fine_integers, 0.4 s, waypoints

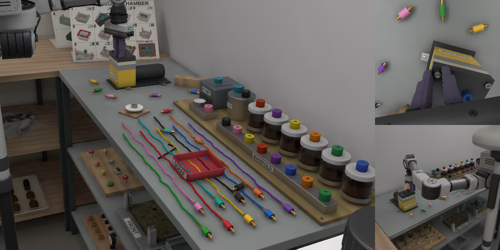R 687 193 142, 1 0 -100, -33 94 0, 16. Base. Camera -174 -1436 680, 54 73 -41, 82 -58 5
68666,19306,14245,-5287,30920,-46,1565,0,0,0

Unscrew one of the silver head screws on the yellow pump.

68659,19336,14245,-2195,31300,-64,0,2,2,0
